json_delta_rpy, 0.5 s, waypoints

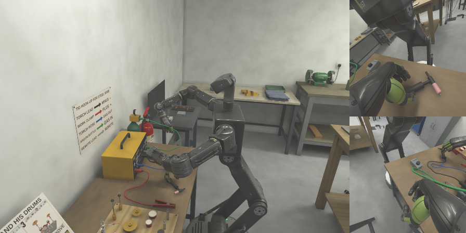R 416 -322 116, -19 -37 -91, -47 85 -25, 15, tips 17 26 107, 17 69 108, 6 43 74, -10 40 66, -21 39 60. L 325 202 54, -15 15 -98, 74 68 -1, 40, tips 15 -19 124, 21 -74 125, 4 -74 126, -12 -75 122, -27 -77 109. Base. Camera 177 1378 947, 11 -92 -38, -99 -13 1

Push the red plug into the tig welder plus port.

{"right": {"position": {"x": -0.1, "y": 0.3, "z": 0.2}, "thumb": {"thumb_x": -0.2, "thumb_y": -0.9, "thumb_z": -0.4}, "index": {"index_x": 0.0, "index_y": 0.1, "index_z": -0.2}, "middle": {"middle_x": 0.0, "middle_y": 0.1, "middle_z": -0.3}, "ring": {"ring_x": -0.1, "ring_y": 0.1, "ring_z": 0.0}, "little": {"little_x": 0.2, "little_y": -0.1, "little_z": 0.0}}, "left": {"position": {"x": 0.0, "y": 0.1, "z": -36.0}, "rotation": {"roll": -0.2, "pitch": 0.0, "yaw": -1.1}, "thumb": {"thumb_x": 0.1, "thumb_y": 0.3, "thumb_z": 0.0}, "index": {"index_x": 0.0, "index_y": -0.2, "index_z": 0.0}, "middle": {"middle_x": 0.0, "middle_y": 0.1, "middle_z": 0.0}, "ring": {"ring_x": 0.0, "ring_y": 0.2, "ring_z": 0.0}, "little": {"little_x": -0.1, "little_y": 0.2, "little_z": 0.0}}, "base": {"forward": 0.1, "left": 0.0, "turn_left": 0.0}}
